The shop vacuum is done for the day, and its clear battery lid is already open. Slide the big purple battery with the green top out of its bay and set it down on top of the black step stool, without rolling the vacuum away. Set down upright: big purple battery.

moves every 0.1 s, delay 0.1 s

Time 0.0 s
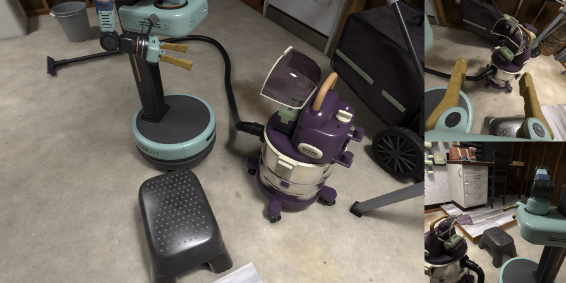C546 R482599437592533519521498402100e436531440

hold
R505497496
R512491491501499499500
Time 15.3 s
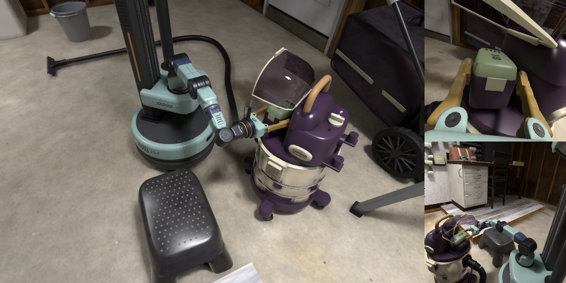C546 R559646421586503552552500414083e488625434

R490495495500503499500
R490497495499503500500
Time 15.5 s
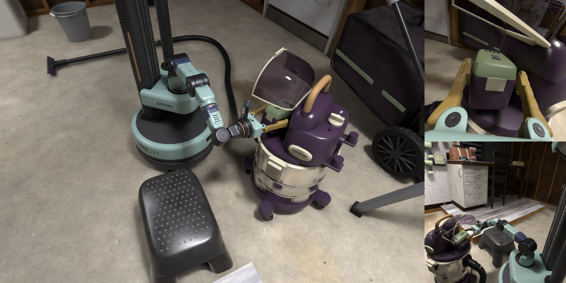C546 R557645420587503549549500413083e487623434

R492499496499503501500
R494501497499502502500
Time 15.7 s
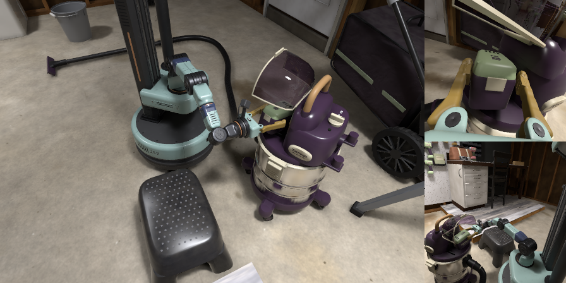C546 R555645419588504547547499412082e485620434

R496503498499501503514
hold
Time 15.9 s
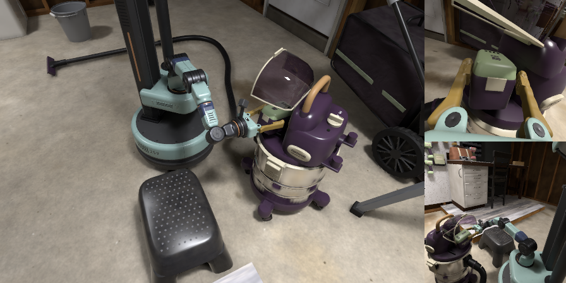C546 R554645419589504546546499411082e485619434

hold
R500503499
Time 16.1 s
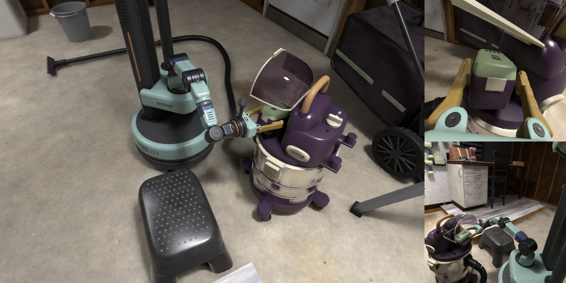C546 R553645419589506546546499411082e484619434

hold
hold
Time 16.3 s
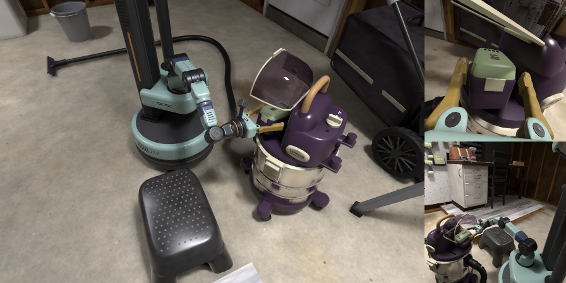C546 R553646418589507546546500411096e484619434

hold
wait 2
R502499503499498501500
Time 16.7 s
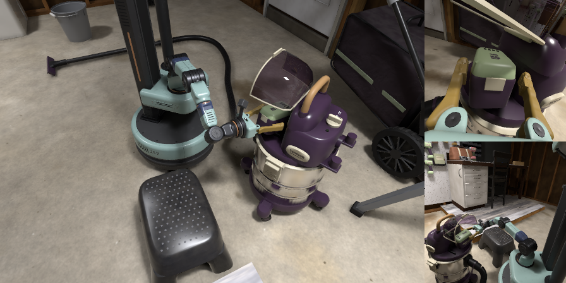C546 R553646418589507546546500411096e484619434

R503499505498495501500
R505499507497493500500
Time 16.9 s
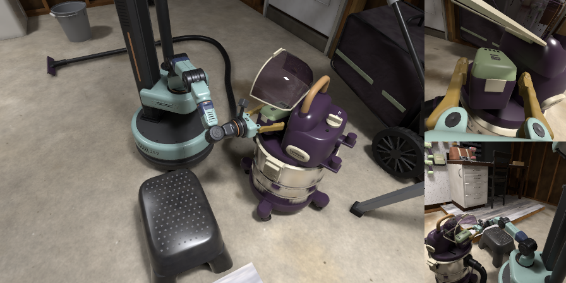C546 R554646419588508547548499412096e485619434

R505499508497492500500
R505499507497494501500
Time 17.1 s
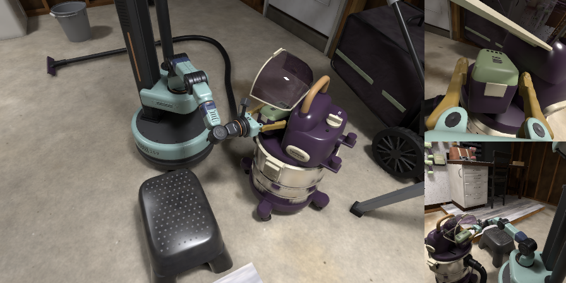C546 R555645421584509553554497416096e486622434

R504499505498496500500
R503499503499498500500
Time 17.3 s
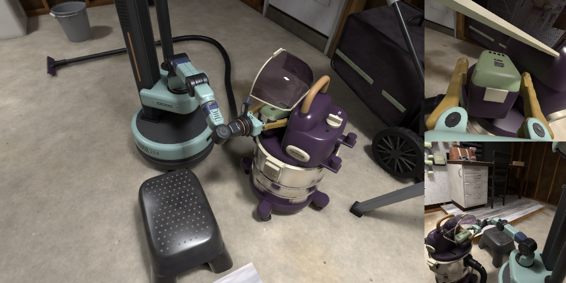C546 R556645422582511556556496417096e487624434

R501500501
hold
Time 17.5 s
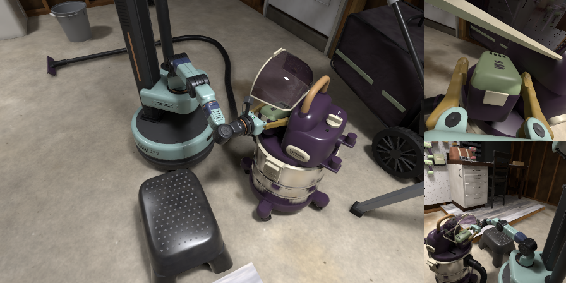C546 R556645423582511556557496418096e487624434

R500500499500500500464
R500500500
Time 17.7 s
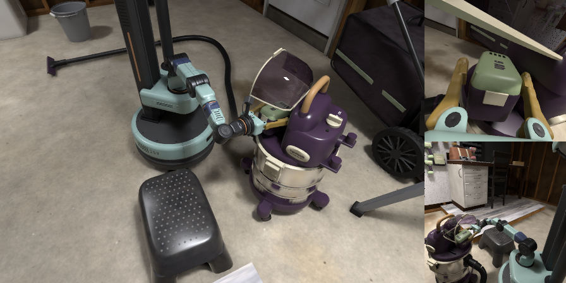C546 R556645423582511556557496418096e488624434

hold
R500500500
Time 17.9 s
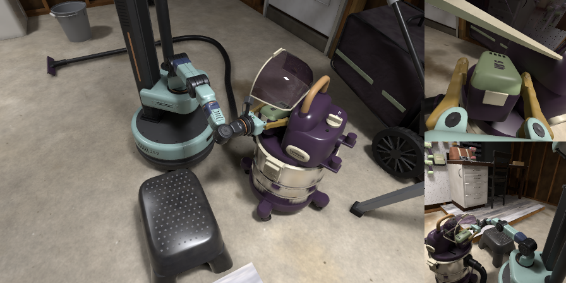C546 R556645423582511556557496418096e488624434

hold
hold
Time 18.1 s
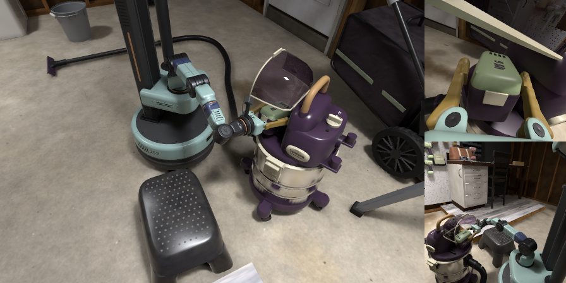C546 R556645423582511556557496418083e488624434

hold
hold
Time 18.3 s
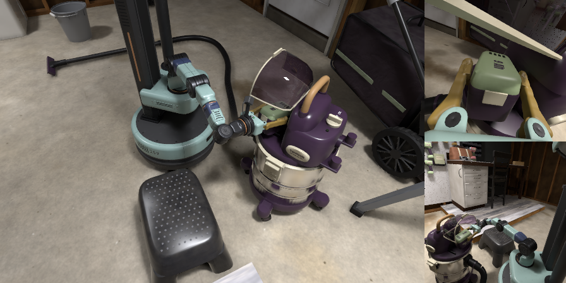C546 R556645423582511556557496418082e488624434

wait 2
R499497500503500497500
R497494500506500494500
R492491501509500493500
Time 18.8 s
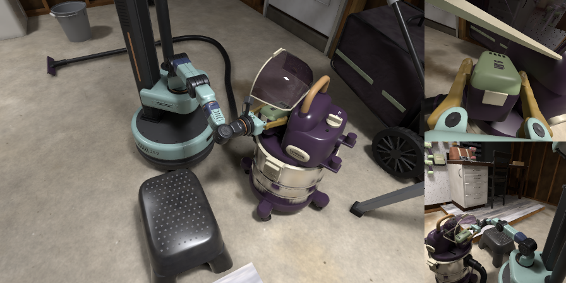C546 R556645423582510556557496418082e487625434

R486489503508500493500
R479491506505500495500
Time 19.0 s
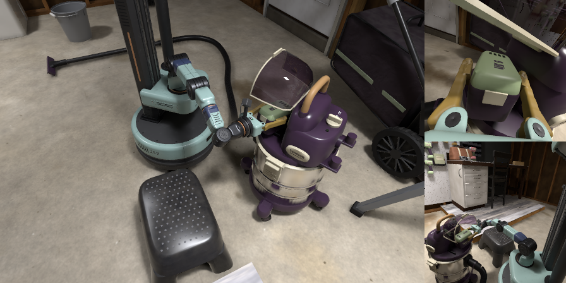C546 R555644423582502557557499418082e487626433

R475492508
R476493509
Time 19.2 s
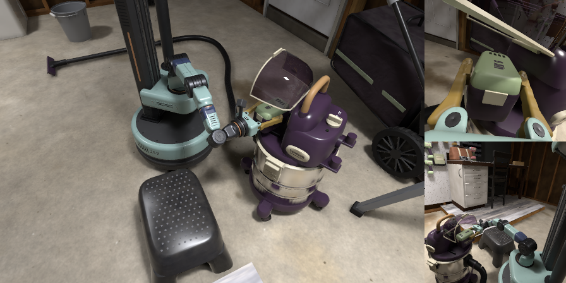C546 R551643424583497556556500417082e485622433

R481495508500499500500
R490497505
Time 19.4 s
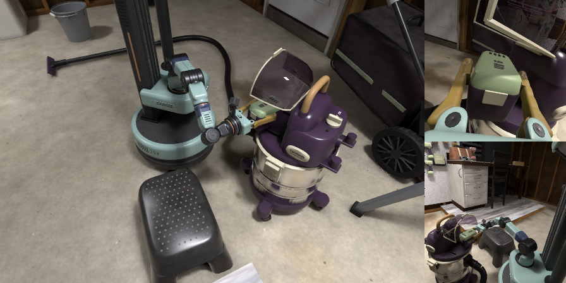C546 R545642426583497556556500417082e482616434

R496497502
hold
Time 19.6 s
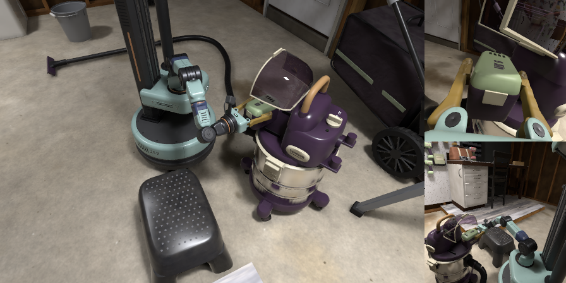C546 R543642426583497556556500417082e481615434

hold
R490498495500502499500
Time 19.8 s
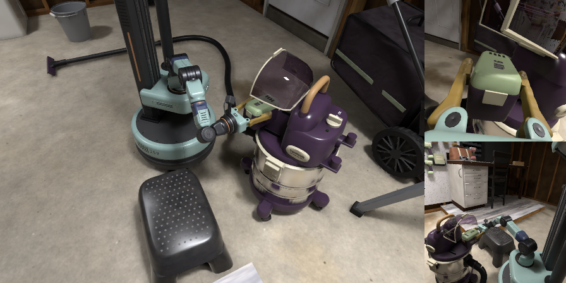C546 R543642426582497557557500418082e481615434

R479499488500504500500
R466499482500505500500
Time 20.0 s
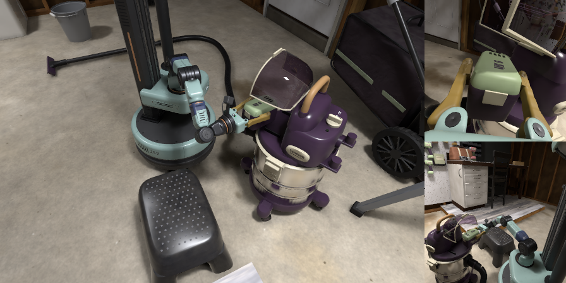C546 R539642424584498554554500416082e478615433

R459500480500507500500
R454501479500509499500
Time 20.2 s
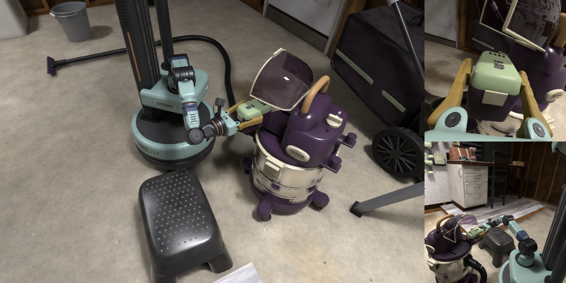C546 R531642420586499550550500414082e473615432

R453501479501510499500
R453503478501512499500
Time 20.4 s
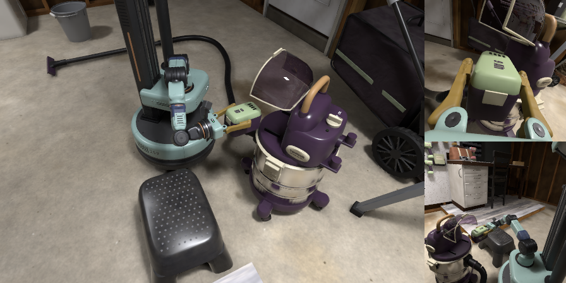C546 R521643415590498544544501410082e466615431

R455506478500514499500
R461510477500516499500
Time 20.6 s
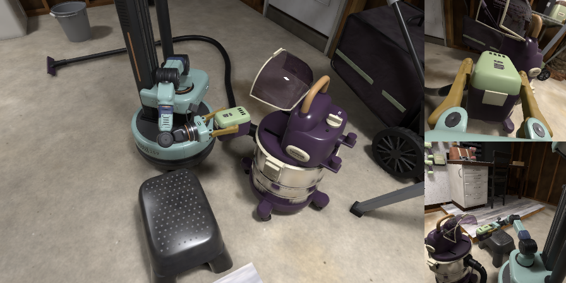C546 R511645410594498534535500406082e460616431

R468513474500517499500
R476516472500519499500
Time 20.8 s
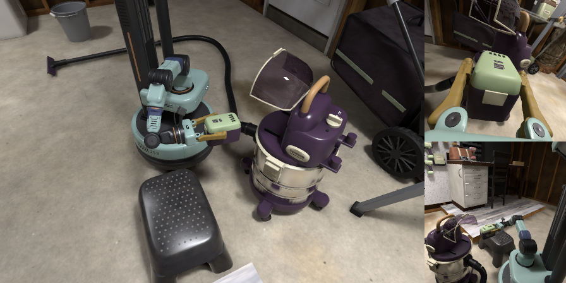C546 R504648405597498523523500403082e455618431

R482518471500519499500
R487519470500519499500
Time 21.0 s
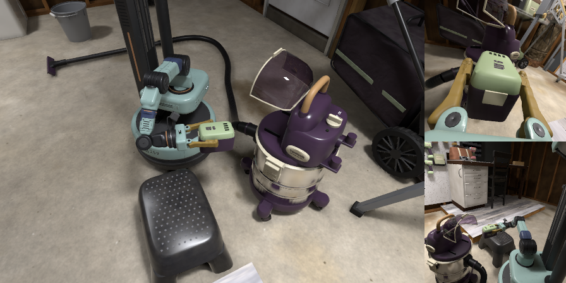C546 R501651401599497512512500401082e453619431

R489520470500519500500
R488519471500520500500
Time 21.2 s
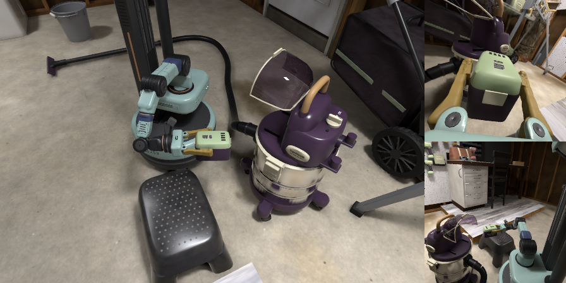C546 R498656393600497496496500400082e450623431

R485518472501520500500
R480516473501520500500
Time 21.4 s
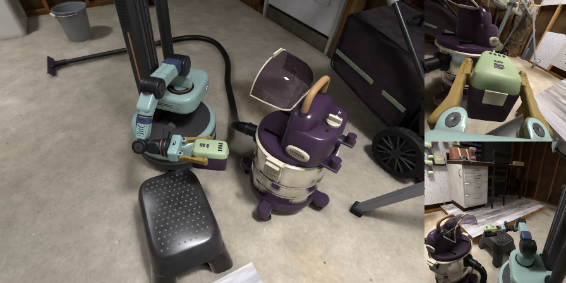C546 R496659389599498485485500401082e449624431

R476514475500519500500
R472511476499519500500
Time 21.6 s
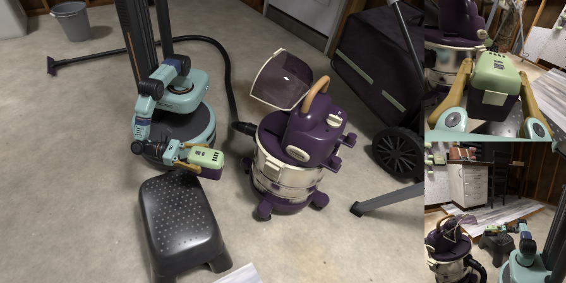C546 R490664382595498468468501405082e446626432

R470510477499519499500
R469509478499520499500
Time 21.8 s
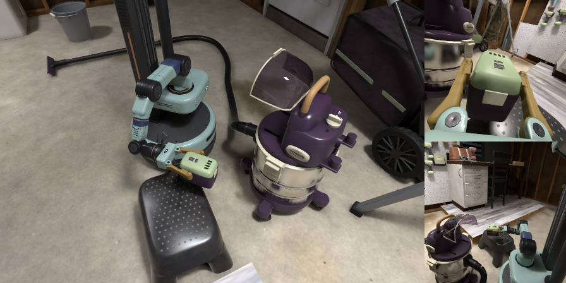C546 R484666377590498456456500410082e444628433

R469509478499520499500
R470509477500519500500
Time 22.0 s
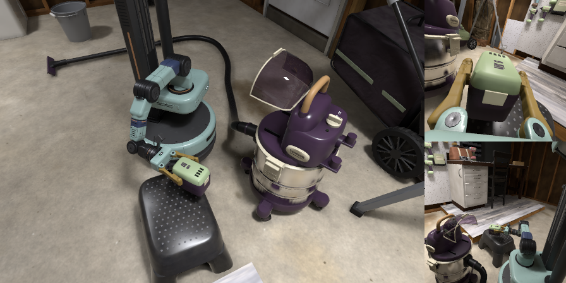C546 R478669373582497443443500418082e442629433

R472511477500518500500
R476513479500517500500
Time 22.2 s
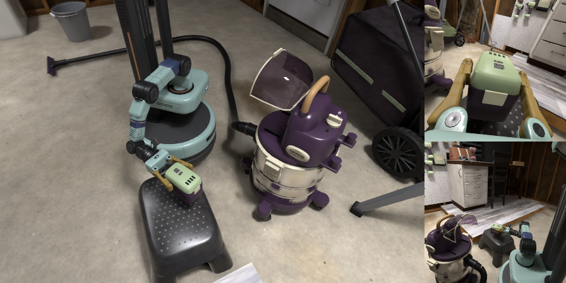C546 R472672368574498433433500426082e441631434

R480515482500515500500
R487517488500510499500
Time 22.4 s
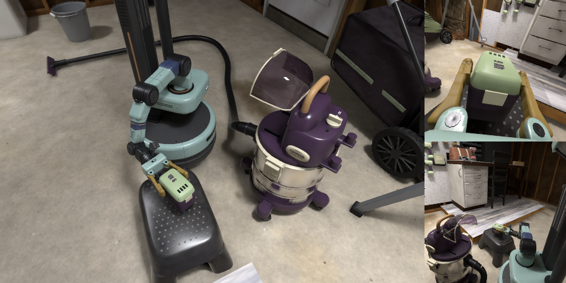C546 R468675364566498425425500434082e441634434

R494517494500505499500
R498515498
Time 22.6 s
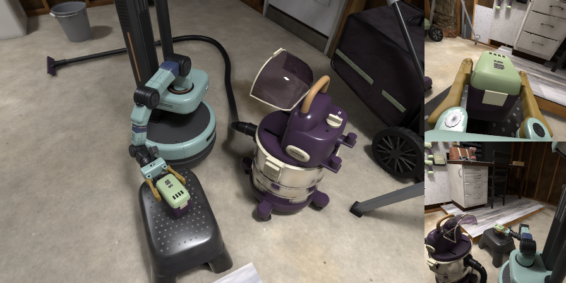C546 R466678362563498423423501437082e441636434

R499512500
R499509501499500500500
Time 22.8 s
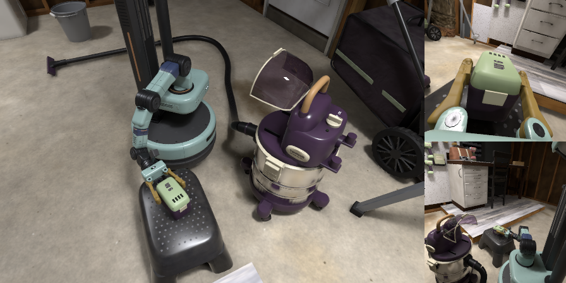C546 R466683362563498422422501437082e441642434

R499507501
R499505501
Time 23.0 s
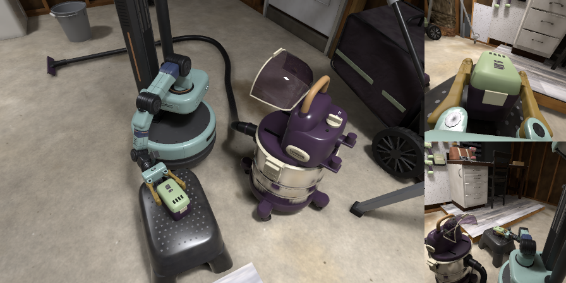C546 R466684362563497422422500437082e441643435

R499505500
R500505500
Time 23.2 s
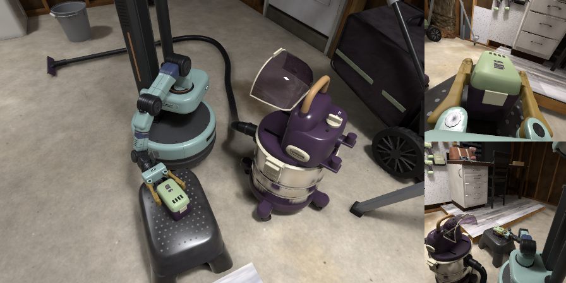C546 R466684363563495423422500437082e441646435

hold
hold
R500505499502501502518
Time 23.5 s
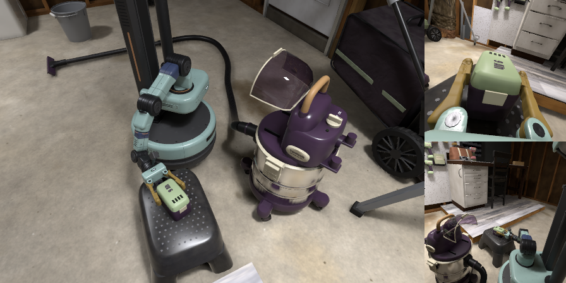C546 R466684363563495423422500437082e441646435

hold
hold
hold
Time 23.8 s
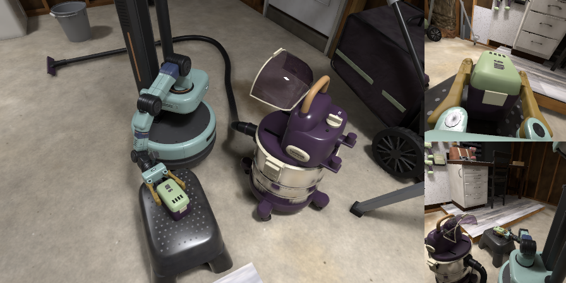C546 R466685363563496422422500437086e441646435

hold
hold
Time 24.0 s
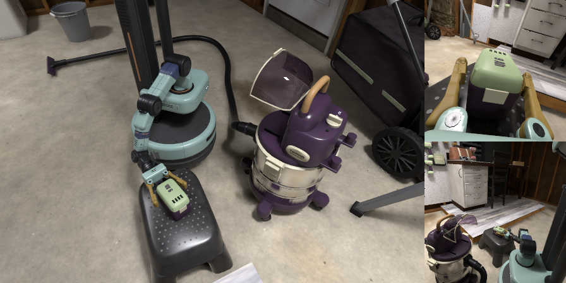C546 R466685363563497422422500437100e442646435

R500497501
R499492501501500501500
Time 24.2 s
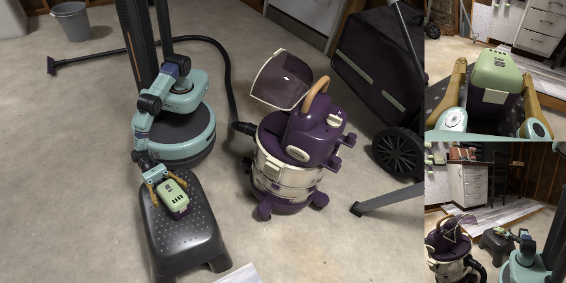C546 R466685363562498422422500437100e441645435

R498484502501499501500
R497478503502499502500
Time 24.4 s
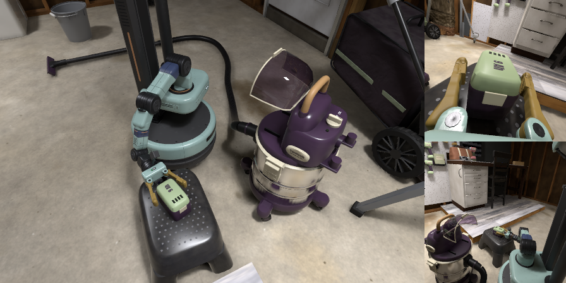C546 R465683363563499422422500437100e441643435

R496474505504498504500
R495473508506497506500
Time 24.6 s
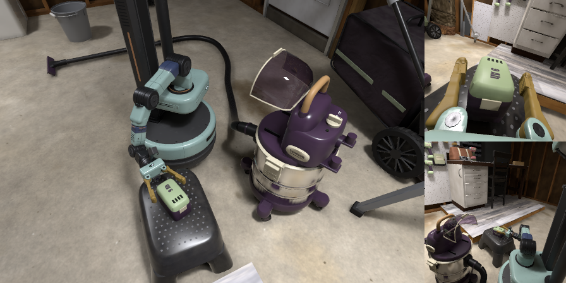C546 R465678364563501422422500437100e440637434

R494473510508496507500
R492474511510496508500
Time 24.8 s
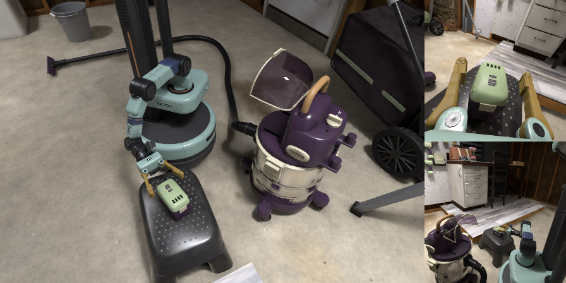C546 R463671366565510425424499435100e439623436

R492478510510496508500
R494483508508496507500
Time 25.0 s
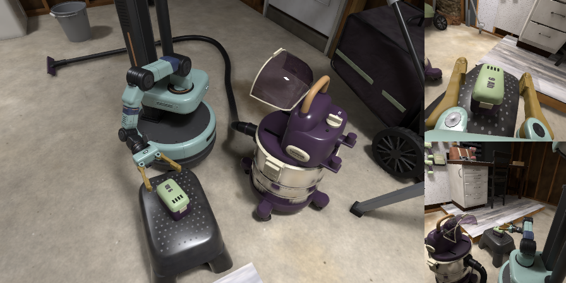C546 R461666368566520427426500433100e438615438

R496489506505497505500
R498494503
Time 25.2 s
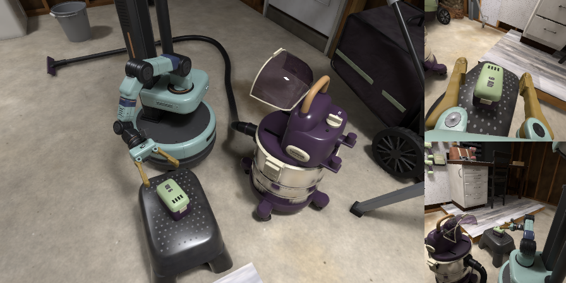C546 R461664369567524429427500431100e438612439

hold
R500500499500500500500
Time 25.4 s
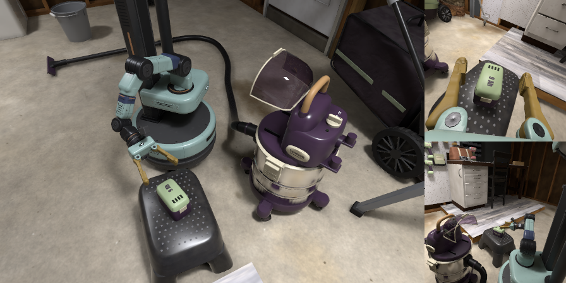C546 R460663370567526430428500431100e439610440

hold
hold
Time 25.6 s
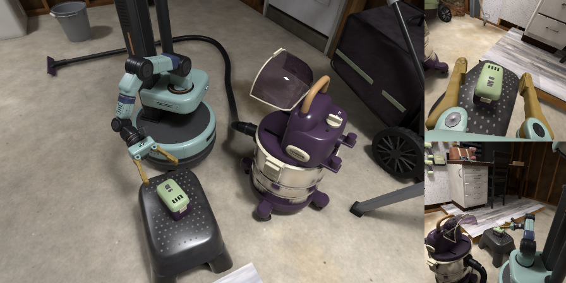C546 R460663370567526430428500431100e439610440

hold
hold
